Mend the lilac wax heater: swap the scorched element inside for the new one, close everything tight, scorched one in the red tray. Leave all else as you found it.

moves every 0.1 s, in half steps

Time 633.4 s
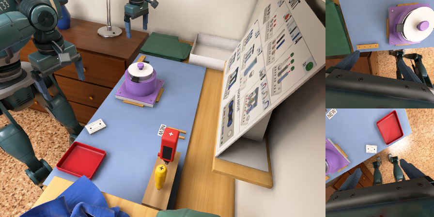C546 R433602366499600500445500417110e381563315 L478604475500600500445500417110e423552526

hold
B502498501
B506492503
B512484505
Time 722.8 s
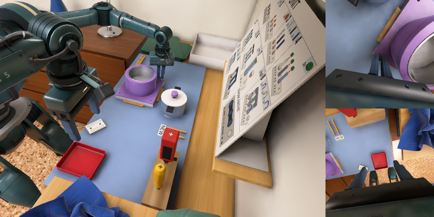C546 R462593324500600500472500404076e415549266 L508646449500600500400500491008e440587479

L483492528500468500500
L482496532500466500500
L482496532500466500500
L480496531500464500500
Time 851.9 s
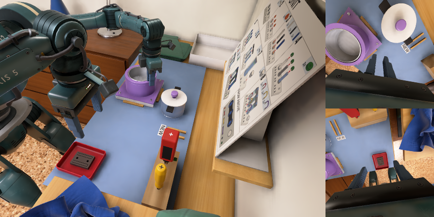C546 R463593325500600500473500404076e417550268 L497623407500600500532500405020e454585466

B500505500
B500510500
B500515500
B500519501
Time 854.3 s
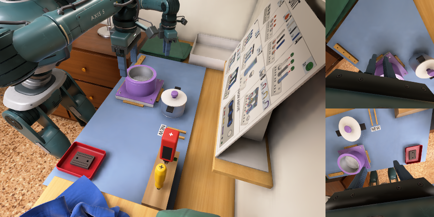C546 R480593384500600500474500404076e434550326 L514623465500600500533500406020e470585524

hold
R520504461497500490496 L491494477495510491540
R541510424494500479500 L485490454492520479540
R546512406493502475500 L482488443491524476540
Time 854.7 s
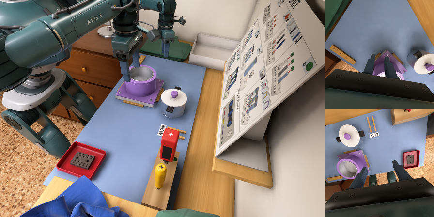C546 R484594376507600498474500404072e432552321 L512622461508600497526495404031e470585524

R546510408493502475500 L482488443491526476540
R547508410493500475500 L482488445491526476540
R547510410493500475500e464512460 L480486443489524476500
R546510408493502475500 L480486443489524476500
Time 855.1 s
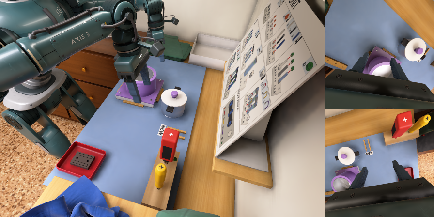C546 R494596356525596493473500404072e424555312 L508619448524596487506485401067e470585524

R546508408493502475500 L480486443491526476500
R545508410493500475500 L480486443491526476500
R544510413493500477500 L480486443489524476500
R535526432495502481500 L480484443489524476500e507500490
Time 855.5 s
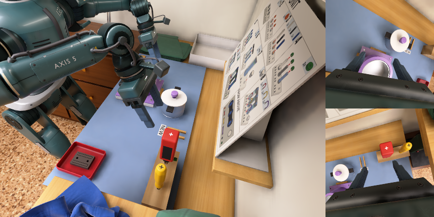C546 R504598336542590488473500404072e418560304 L503616436538589475484479404080e472586522

R524538454494502487500 L480484443491526476500e509498487
R512528476496500493500 L480484443491526476500
L478486444491524476500
L475486443489524476500
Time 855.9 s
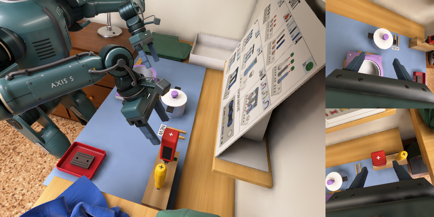C546 R507604329548587486472500404072e415564302 L498612424548579461462478410080e474587518

L477484442489524476500
L478484444491524476500
L476484445491526476500
L475484443491526476500
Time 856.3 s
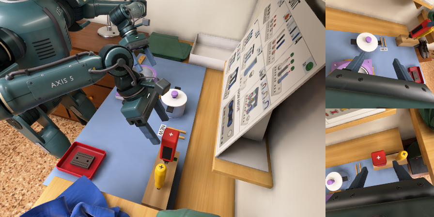C546 R507603330548587486472500404072e415564302 L493609411552566446442481421080e476589513

L475484443491524476500e513506473
L475484443489524476500
L473482443489526476500
L474484445491526476500
